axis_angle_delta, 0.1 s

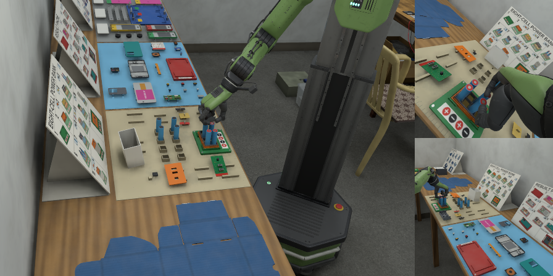R 454 -362 74, 0 -1 -100, 79 -62 0, 11, tips 18 28 107, 18 64 108, 7 45 63, -10 43 56. Base. Camera 1647 34 922, -77 -26 -59, -39 92 10

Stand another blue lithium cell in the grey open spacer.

position: 0.0 0.0 0.0; rotation: 0.85 0.39 0.34 0.1; gripper: 1.1; thumb: 0.0 0.1 -0.1; index: -0.1 0.2 0.0; middle: 0.0 0.0 0.0; ring: 0.0 -0.1 0.1
base: 0.0 0.0 0.0
